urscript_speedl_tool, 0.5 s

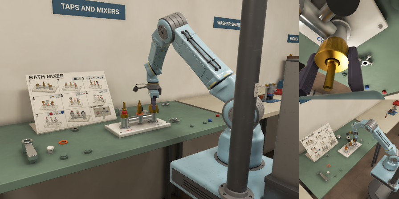R 19 293 1212, 0 100 0, -11 0 99, 47. Base. Camera 397, 0 21 98, 100 -1 0

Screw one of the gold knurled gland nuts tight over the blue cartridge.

speedl(in_tool([-0.040, -0.025, 0.001, 0.00, -0.01, 2.11]), a=5)
rq_move(123)
set_base([0.000, 0.000, 0.000])
